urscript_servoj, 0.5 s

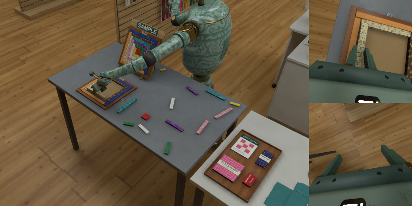R joints 60 -5 56 100 96 129 91, 492 -516 155, 33 -19 -93, -43 -90 3, 110. L joints 75 68 -96 43 153 -51 130, 536 637 58, 56 -15 -81, -26 -97 0, 20. Torso joints 334. Base. Camera -471 1832 1313, 32 -67 -67, -90 -43 0
servoj([1.0490, -0.0900, 0.9718, 1.7402, 1.6737, 2.2554, 1.5958]) # right
rq_move(0) # right
servoj([1.3090, 1.1908, -1.6735, 0.7559, 2.6633, -0.8918, 2.2690]) # left
rq_move(208) # left
set_torso([0.334])
set_base([0.000, 0.000, 0.0000])

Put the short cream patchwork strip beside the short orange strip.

servoj([1.0492, -0.0898, 0.9722, 1.7408, 1.6730, 2.2564, 1.5944]) # right
servoj([1.2084, 1.1531, -1.5451, 0.6950, 2.6344, -0.9071, 2.2470]) # left
rq_move(229) # left
set_base([0.000, 0.000, -0.0002])
